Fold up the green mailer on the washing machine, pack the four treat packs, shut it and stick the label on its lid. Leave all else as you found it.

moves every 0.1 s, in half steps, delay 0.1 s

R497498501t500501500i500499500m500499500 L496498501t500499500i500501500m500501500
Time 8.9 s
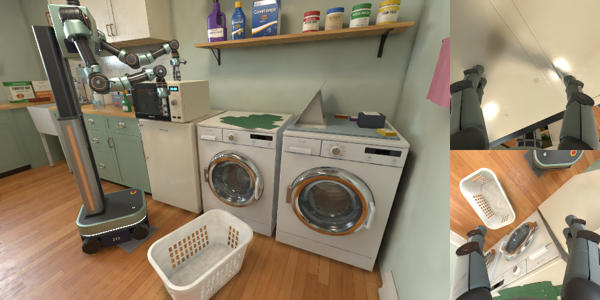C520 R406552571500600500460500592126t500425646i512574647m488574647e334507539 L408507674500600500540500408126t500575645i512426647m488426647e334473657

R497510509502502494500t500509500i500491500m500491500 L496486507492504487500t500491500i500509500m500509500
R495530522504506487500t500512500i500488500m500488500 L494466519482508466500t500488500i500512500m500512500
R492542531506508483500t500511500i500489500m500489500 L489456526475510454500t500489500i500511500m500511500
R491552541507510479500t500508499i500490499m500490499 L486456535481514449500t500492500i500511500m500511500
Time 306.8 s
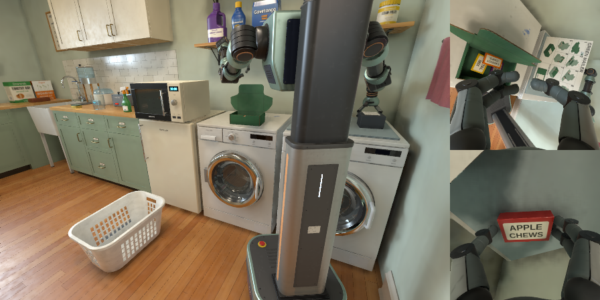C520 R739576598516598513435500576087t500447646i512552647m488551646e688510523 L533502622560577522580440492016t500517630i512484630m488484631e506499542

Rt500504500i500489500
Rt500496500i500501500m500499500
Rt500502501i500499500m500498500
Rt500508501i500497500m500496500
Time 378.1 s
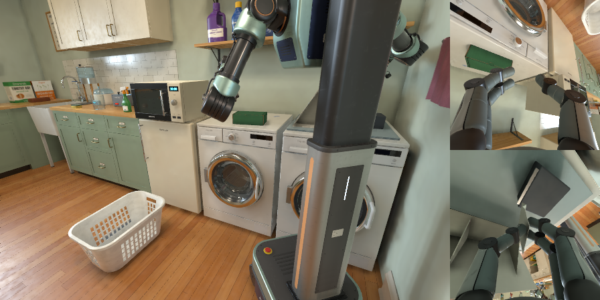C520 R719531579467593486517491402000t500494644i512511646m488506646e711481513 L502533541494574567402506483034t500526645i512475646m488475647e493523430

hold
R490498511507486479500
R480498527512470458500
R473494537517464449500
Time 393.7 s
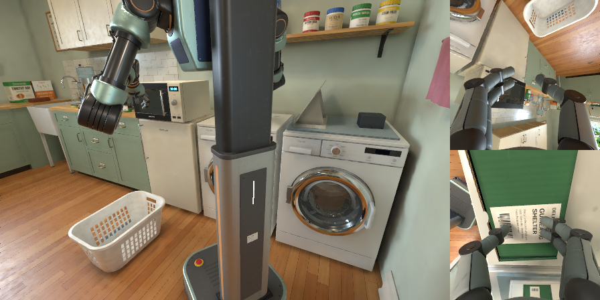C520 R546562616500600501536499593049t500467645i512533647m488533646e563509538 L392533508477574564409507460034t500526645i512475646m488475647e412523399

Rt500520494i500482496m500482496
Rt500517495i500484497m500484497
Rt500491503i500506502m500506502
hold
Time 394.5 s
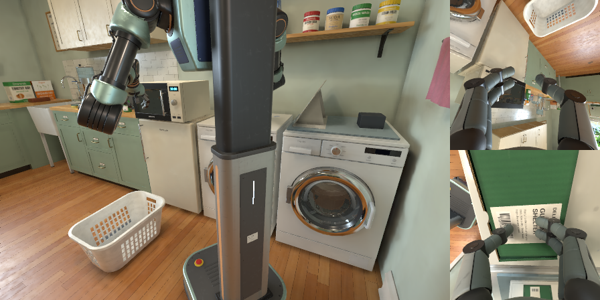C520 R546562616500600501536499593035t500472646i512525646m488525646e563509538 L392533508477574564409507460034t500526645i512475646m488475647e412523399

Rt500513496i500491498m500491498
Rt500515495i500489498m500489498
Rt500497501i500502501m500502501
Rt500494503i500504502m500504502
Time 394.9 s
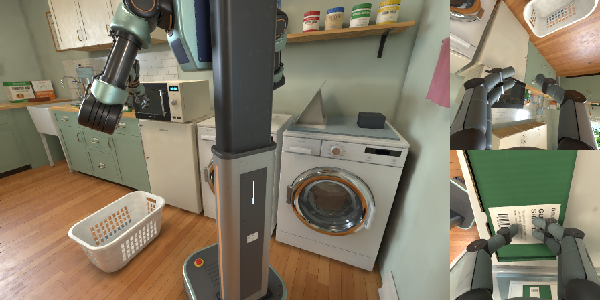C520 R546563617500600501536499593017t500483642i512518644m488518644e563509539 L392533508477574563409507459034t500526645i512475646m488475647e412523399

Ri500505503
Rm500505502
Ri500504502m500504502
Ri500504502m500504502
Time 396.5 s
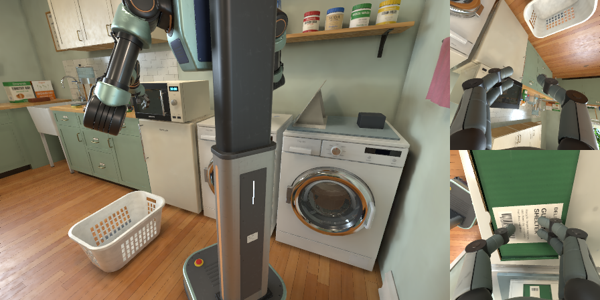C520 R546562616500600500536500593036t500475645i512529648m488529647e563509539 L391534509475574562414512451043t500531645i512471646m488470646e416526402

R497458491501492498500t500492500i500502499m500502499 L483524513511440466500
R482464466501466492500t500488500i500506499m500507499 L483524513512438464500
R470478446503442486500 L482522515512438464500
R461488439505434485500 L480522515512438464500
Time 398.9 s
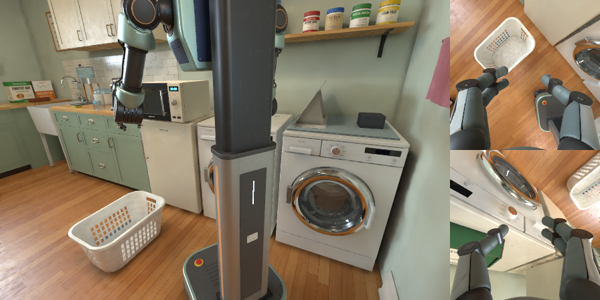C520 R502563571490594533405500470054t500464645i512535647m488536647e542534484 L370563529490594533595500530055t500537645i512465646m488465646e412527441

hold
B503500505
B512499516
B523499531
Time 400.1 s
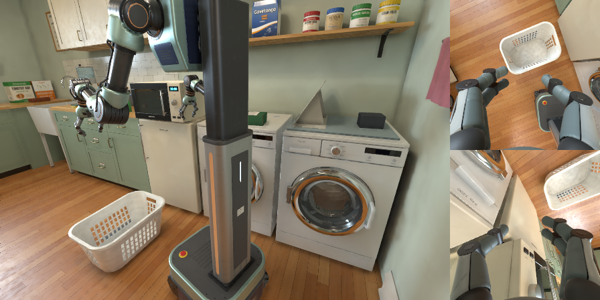C520 R432563594478594526422500437054t500464645i512535647m488536647e504534525 L325563506479594527578500563055t500537645i512465646m488465646e397527440

B536500550
B526499537
B517499525
B507499511
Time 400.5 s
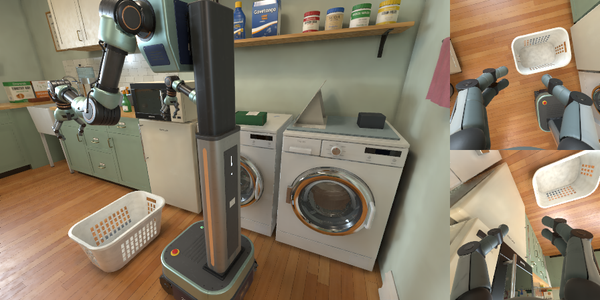C520 R404563595475594523432500427054t500464645i512535647m488536647e483534539 L310564494475594523568500573055t500537645i512465646m488465646e390527438

B507497507
B517492513
B532487524
B544482533
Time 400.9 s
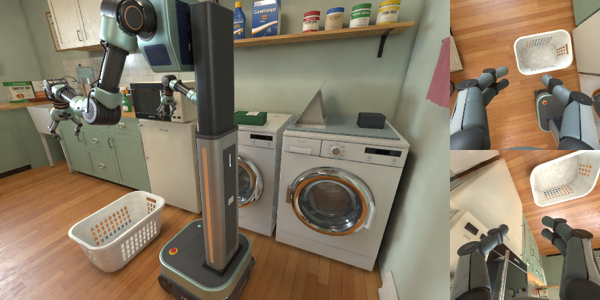C520 R398562596473594523434500424054t500464645i512535647m488536647e478534543 L308562491474594523566500576055t500537645i512465646m488465646e389527439

B552479539
B556478542
B556478543
R506494494 B553479541
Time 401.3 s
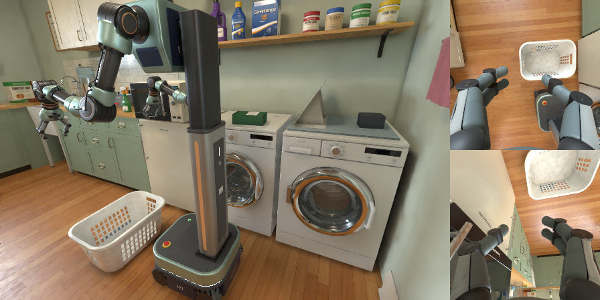C520 R368564609472594519444500417054t500464645i512535647m488536647e457534563 L291564494472594519556500583055t500537645i512465646m488465646e380527449

B547481537
B537486529
B525490521
B513495511
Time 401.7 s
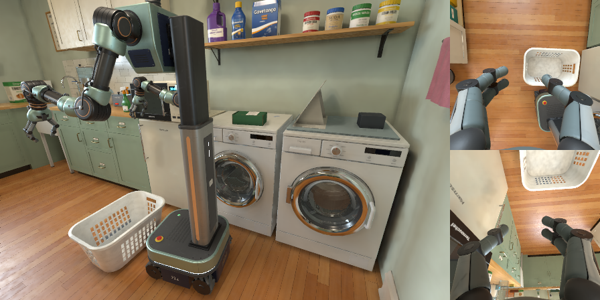C520 R343564614470594516453500412054t500464645i512535647m488536647e434534578 L278563491470594516547500588055t500537645i512465646m488465646e371527457

hold
hold
hold
hold
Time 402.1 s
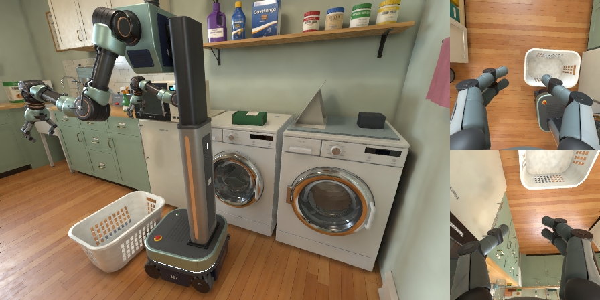C520 R342563613469594516454500411054t500464645i512535647m488536647e431534580 L278563490469594516546500589055t500537645i512465646m488465646e369528457

hold
hold
hold
hold
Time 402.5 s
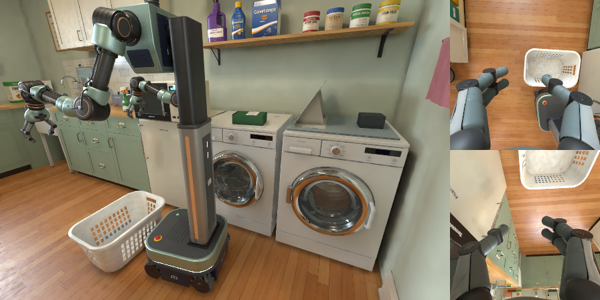C520 R341563613470594516454500411054t500464645i512535647m488536647e430534581 L277563490470594516546500589055t500537645i512465646m488465646e369527458

hold
hold
R500502500 L500502500
R500510500e497510501 L499508502e497510501
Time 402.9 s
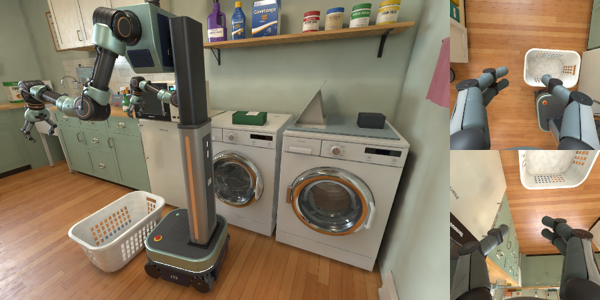C520 R341563613469594516454500411054t500464645i512535647m488536647e430534581 L278563490470594516546500589055t500537645i512465646m488465646e369527458

R502520501e497522501 L502518501e497522501
R502528501e497534501 L504528499e499534502
R502536501e497538501 L503536499e499538502
R503546499e500542500 L502546501e499542502
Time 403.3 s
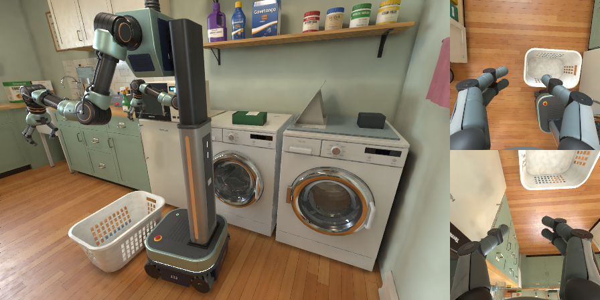C520 R341569613469594516454500411054t500464645i512535647m488536647e430538581 L278569490470594516546500589055t500537645i512465646m488465646e369532458

R503550499e503542499 L502550501e501542503
R502546501e500542500 L502546501e501542503
R502540501e499540502 L503540499e499540502
R502538501e499540502 L503538499e499538502
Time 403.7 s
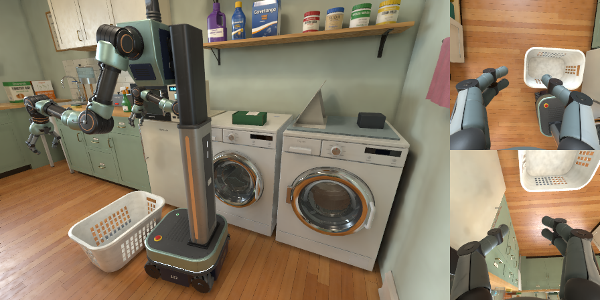C520 R341579613470594516454500411054t500464645i512535647m488536647e431547581 L278579490470594516546500589055t500537645i512465646m488465646e369541458

R502538501e497540501 L503536499e497540501
R503538499e498540499 L502536501e497540501
R503536499e498540499 L502536501e497540501
R502538501e497540501 L502540501e499540502
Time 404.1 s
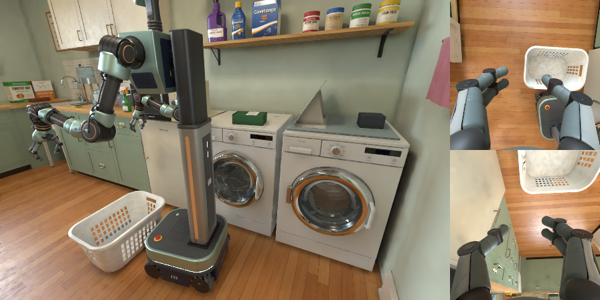C520 R341588613470594516454500411054t500464645i512535647m488536647e431556581 L278588490470594516546500589055t500537645i512465646m488465646e369550458

R502538501e497540501 L502538501e497540501
R502540501e497540501 L502538501e497540501
R502540501e498540499 L500538500e497540501
R502536501e497540501 L501536498e498540499
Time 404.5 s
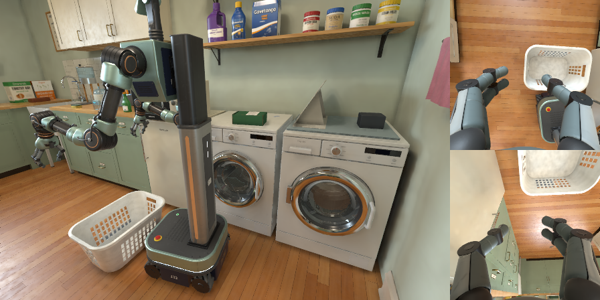C520 R341597613470594516454500411054t500464645i512535647m488536647e431565581 L278597490470594516546500589055t500537645i512465646m488465646e370559458

R503540499e498542499 L503538499e500542500
R501538498e498540499 L502536501e499540502
R502538501e497540501 L502538501e499540502
R502538501e497540501 L502538501e499540502
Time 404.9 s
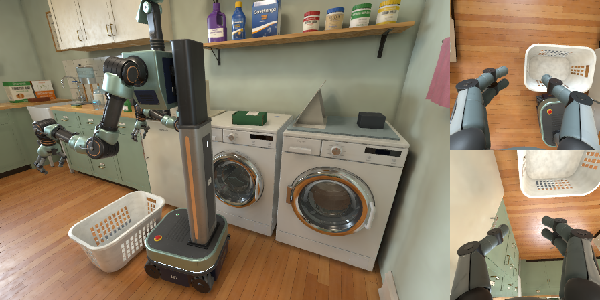C520 R341606613470594516454500411054t500464645i512535647m488536647e431574580 L278606490470594516546500589055t500537645i512465646m488465646e369568458

R502538501e497542501 L503540499e500542500
R503538499e498542499 L503538499e498542499
R500532500e496540501 L502530501e496540501
R502524501e495536503 L502522501e496534501
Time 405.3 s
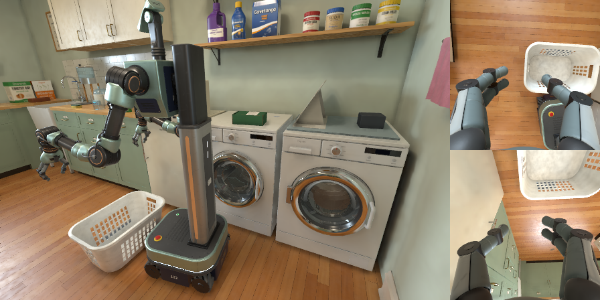C520 R341615613470594516454500411054t500464645i512535647m488536647e431583581 L278615490470594516546500589055t500537645i512465646m488465646e369577458

R502512501e496522501 L500512500e496522501
hold
L502498501
hold
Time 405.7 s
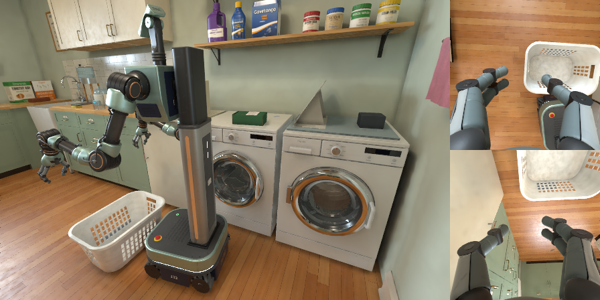C520 R341617613469594516454500411054t500464645i512535647m488536647e430589581 L277617490470594516546500589055t500537645i512465646m488465646e369582458

hold
hold
R502504501 L502504501
R502512501e498512499 L502510501e499512502
R503522499e498524499 L503520499e498524499
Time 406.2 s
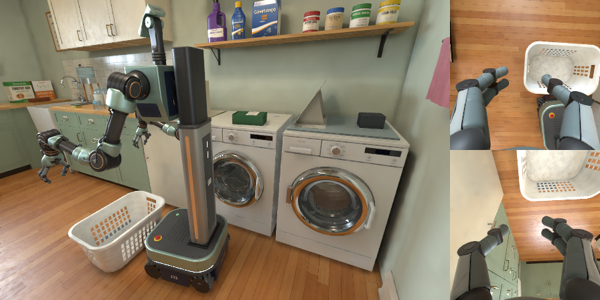C520 R341618613470594516454500411054t500464645i512535647m488536647e430588581 L278618490470594516546500589055t500537645i512465646m488465646e369582458

R501530498e498534499 L501530498e498534499
R500538500e498538499 L500538500e499538502
R500548500e500542500 L502548501e501542503
R502550501e502542501 L502548501e501542503
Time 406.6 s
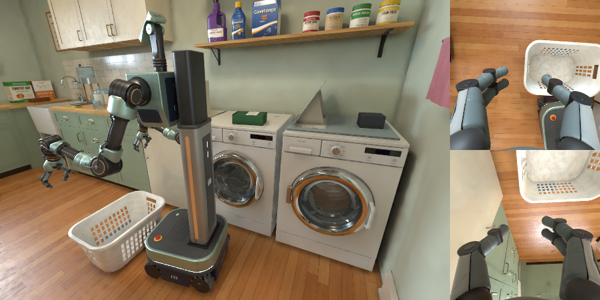C520 R341626613470594516454500411054t500464645i512535647m488536647e430595581 L278626490470594516546500589055t500537645i512465646m488465646e369588458

R502546501e502542501 L503546499e501542503
R502542501e500542500 L502542501e499542502
R502540501e500542500 L502542501e499542502
R502538501e498540499 L500536500e498540499
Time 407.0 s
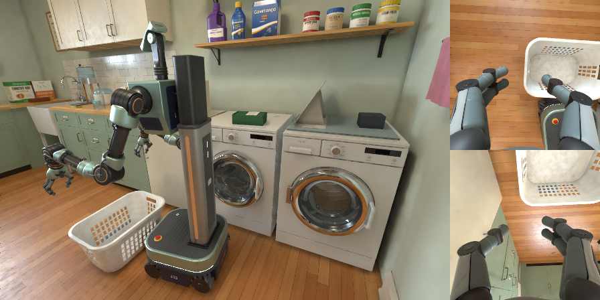C520 R341636613469594516454500411054t500464645i512535647m488536647e431604581 L278636490470594516546500589055t500537645i512465646m488465646e369598458

R503538499e498540499 L501536498e498538499
R503538499e498540499 L503536499e498540499
R500538500e497540501 L502540501e499540502
R500536500e497540501 L500536500e499538502
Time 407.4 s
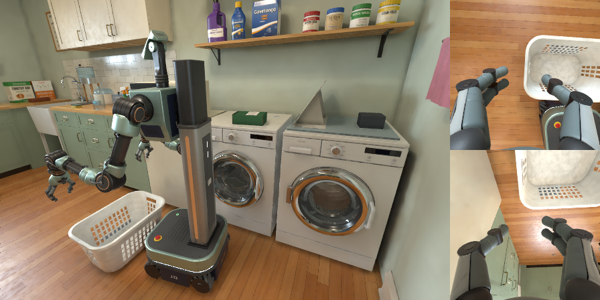C520 R341645613470594516454500411054t500464645i512535647m488536647e431613581 L278645490470594516546500589055t500537645i512465646m488465646e369607458

R502540501e500540500 L502538501e499540502
R502536501e498540499 L502536501e498540499
R502540501e498542499 L502540501e500542500
R500540500e498542499 L500540500e498542499
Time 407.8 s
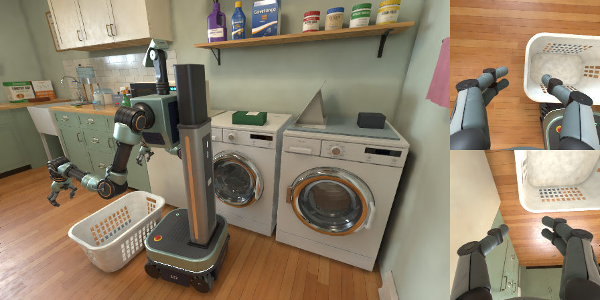C520 R341654613469594516454500411054t500464645i512535647m488536647e431622581 L278654490470594516546500589055t500537645i512465646m488465646e369615458

R500540500e500540500 L501540498e500540500
R503536499e498540499 L503536499e498540499
R503538499e500542500 L502538501e499542502
R500540500e497542501 L500538500e497542501
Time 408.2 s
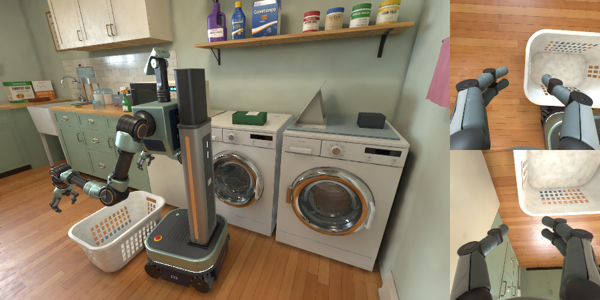C520 R341663613469594516454500411054t500464645i512535647m488536647e431631581 L278663490470594516546500589055t500537645i512465646m488465646e369624458

R500540500e497542501 L500538500e497542501
R502532501e497542501 L502532501e498542499
R502520501e496534501 L502520501e496532499
R500512500e496520501 L502510501e498518499
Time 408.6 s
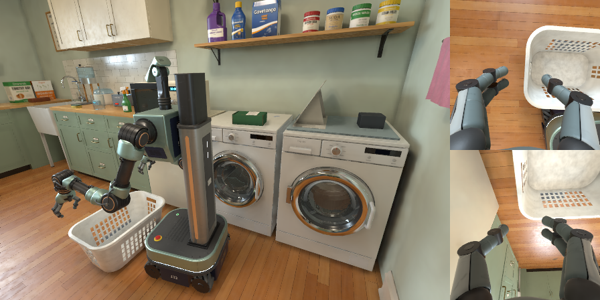C520 R341671613470594516454500411054t500464645i512535647m488536647e431640581 L278671490470594516546500589055t500537645i512465646m488465646e369634458

R500502500 L500502500
hold
hold
hold
R503536503 L503534503
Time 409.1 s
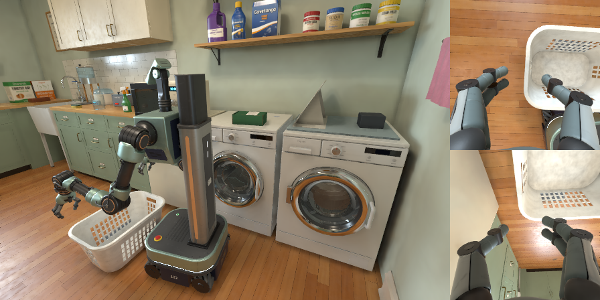C520 R341671613469594516454500411054t500464645i512535647m488536647e430643581 L278672490470594516546500589055t500537645i512465646m488465646e369636458

R504574508 L502572507
R503598509 L501596511
R503604509 L502602513
R504610508 L503610511
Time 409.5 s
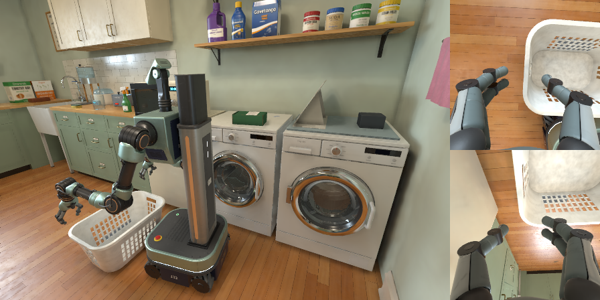C520 R341685615470594516454500411054t500464645i512535647m488536647e434643582 L277685492470594516546500589055t500537645i512465646m488465646e371637461

R504610508 L503610511
R503610509 L501610509
R503610509 L501610509
R503600505 L500598506
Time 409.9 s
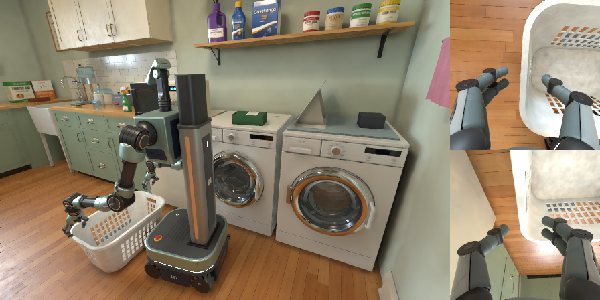C520 R342710617470594515454500411054t500464645i512535647m488536647e434643584 L278710494470594516546500589055t500537645i512465646m488465646e371637467

R502588501 L503590503
R503574499 L502576501
R502554501t500504500i500495500m500495500 L501554498t500496500i500504500m500504500
R502530501t500505500 L503528499t500495500i500505500m500505500
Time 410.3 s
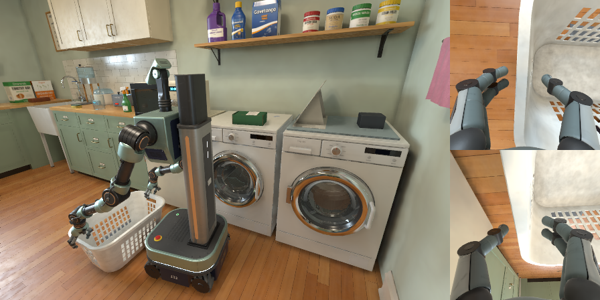C520 R342730617470594516454500411054t500464645i512535647m488536647e429642586 L278730495470594516546500589055t500537645i512465646m488465646e362633472

Rt500505500i500495500m500495500 Lt500495500
Rt500505500i500494500m500495500 Lt500495500i500505500m500505500
Rt500505500i500494500m500494500 Lt500495500i500505500m500505500
R500498500t500505500i500494500m500494500 Lt500495500i500505500m500505500
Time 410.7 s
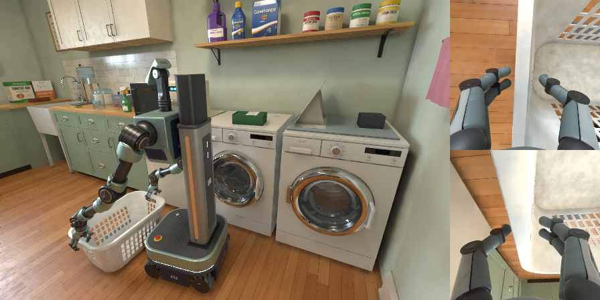C520 R342734617469594516454500411044t500469645i512530647m488531647e427642586 L278734495470594516546500589045t500532646i512469646m488469646e358631473

Rt500505500i500494500m500494500 Lt500495500i500505500m500505500
Rt500505500i500494500m500494500 Lt500495500i500505500m500505500
Rt500505500i500494500m500494500 Lt500495500i500504500m500505500
Rt500505500i500494500m500494500 Lt500495500i500504500m500505500
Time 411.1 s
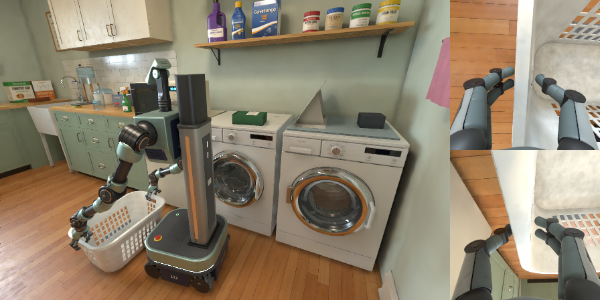C520 R342734617470594516454500411031t500475645i512523647m488524647e427642586 L278734495470594516546500589033t500525645i512475646m488475646e358631474

Rt500505500i500494500m500494500 Lt500495500i500504500m500505500
Rt500505500i500494500m500494500 Lt500495500i500504500m500505500
Rt500505500i500494500m500494500 Lt500495500i500504500m500505500
Rt500505500i500494499m500499499 Lt500495500i500504500m500505500
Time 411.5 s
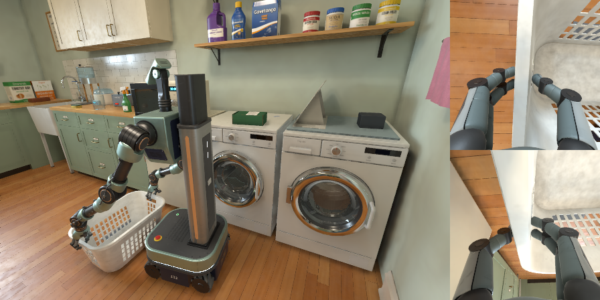C520 R342734617469594516454500411018t500481645i512516647m488517647e427642586 L278734495470594516546500589022t500519645i512480646m488481646e358631474

Rt500505500i500494499 Lt500495500i500504500m500505500
Rt500505500i500494500m500500499 Lt500501500i500504500m500505500
Rt500501500i500499500m500498500 Li500500501m500505500
Rt500508496i500493497m500491497 Li500499500m500505500
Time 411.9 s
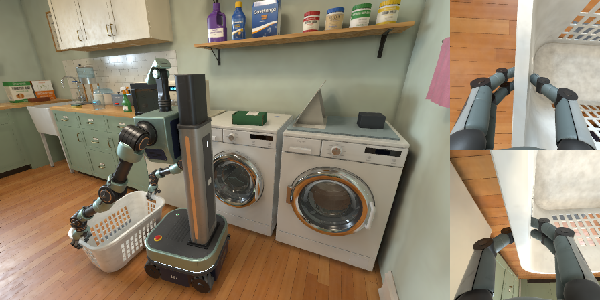C520 R342734617469594516454500411010t500486646i512511647m488517647e427642586 L278734495470594516546500589014t500517646i512483647m488487647e358631474

Rt500516492i500487493m500484494 Lm500505500
Rt500521489i500483491m500480492 Lm500505500
Lm500505500
Rm500480492 Lt500491497i500507498m500506498
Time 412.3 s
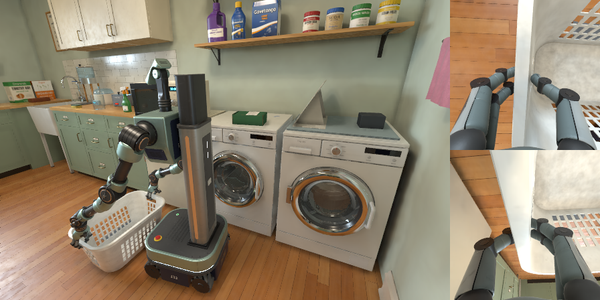C520 R342734617469594515454499411003t500491643i512508645m488515646e427642586 L278734495470594516546500589014t500518646i512482647m488492647e358631473

Rt500512495i500488495m500481492 Lt500483493i500515495m500512494
Rm500487495 L499494502t500480491i500517494m500515492
Ri500489496
Rt500511495i500489495 Lt500480491i500517493m500514493
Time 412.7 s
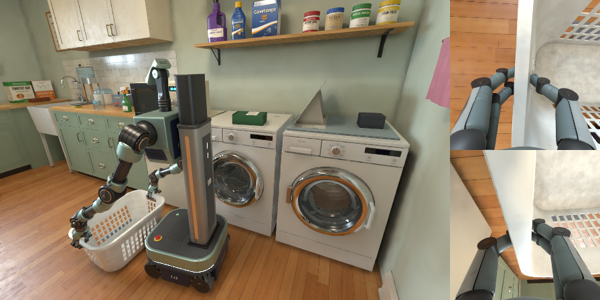C520 R342735617470594515454500411000t500497641i512502643m488506644e427642587 L278734495470594516546500589009t500515645i512484647m488494646e358631474

Rt500512494i500489495m500488494 Lt500480490i500518493m500514493
Ri500489494m500487494 Li500518492
Ri500488494
hold
hold
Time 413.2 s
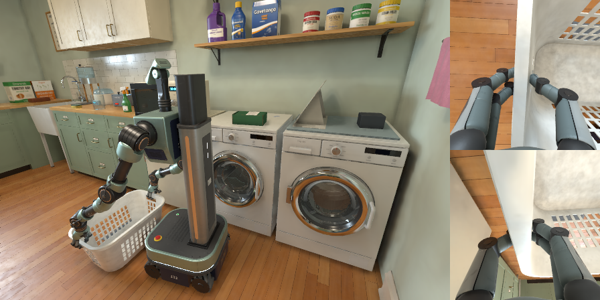C520 R342735617470594515454500411000t500497641i512502644m488506644e427642587 L278734495470594517546499589008t500514644i512484646m488494645e358631473

R498494499m500487493 L498494499
hold
Rm500486493
hold
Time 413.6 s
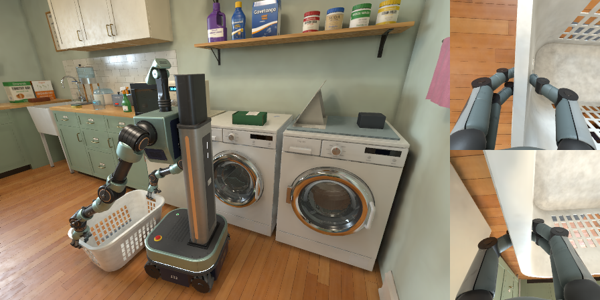C520 R342734617469594515454499411000t500497641i512501644m488506644e427642587 L277734495470594517546499589008t500514644i512484646m488494645e357631473

hold
R500478500 L500480500
R500462500 L500462500
R502456501 L503456499
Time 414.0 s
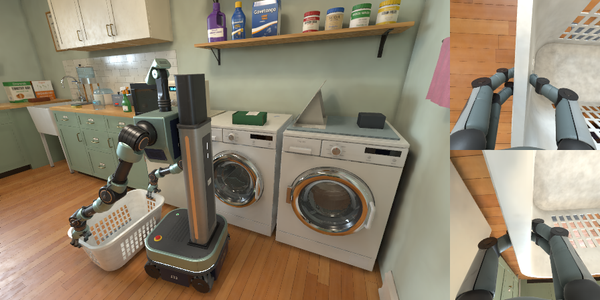C520 R341732617469594515454499411000t500497641i512501644m488505644e427642586 L277732495470594517546499589008t500514644i512484646m488494645e359632473

R504456499 L503456499
R500454500 L500454500
R500458500 L500458500i500518492m500513494
R500474500 L501474498
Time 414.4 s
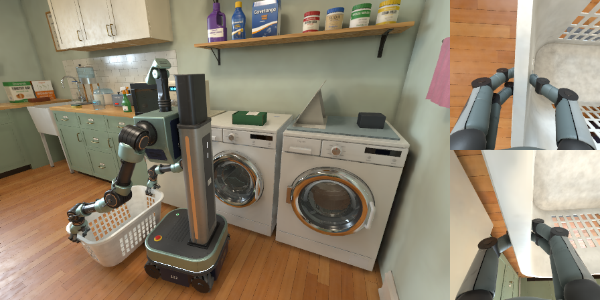C520 R342723617469594515454500411000t500497641i512501644m488505644e431643585 L278723495470594517546499589007t500514644i512484646m488494645e366635470

Rt500512495
hold
L500496500
Rt500512494i500487494m500486493
Rm500485493
R502496501 L500496500
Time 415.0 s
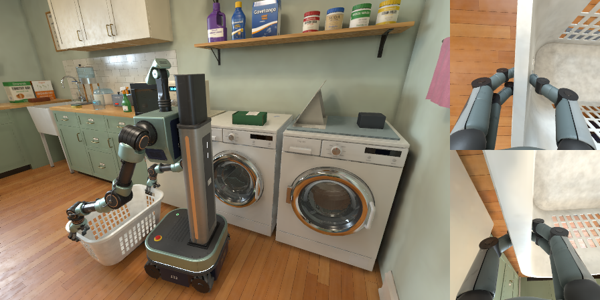C520 R342721617470594515454500411000t500498642i512501644m488505644e432643585 L278721495470594517546499589007t500514644i512484646m488494645e367636469

R502498501m500485492 L499498502m500512495
Rt500513493i500487493 L500498500497500503500
Rm500485492
L503494499
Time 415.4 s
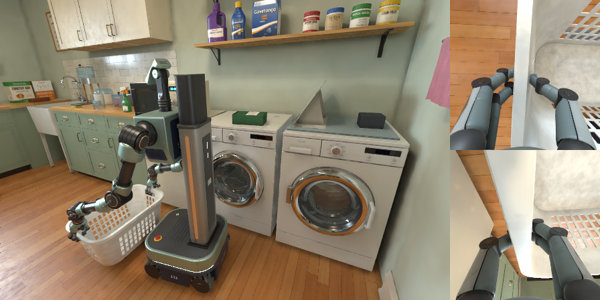C520 R342722617470594515454500411000t500498642i512501645m488505645e432643585 L277722495469594516546500589008t500514644i512484646m488494646e367636470

hold
B500500502
B502499507
Rt500513494 B504498514
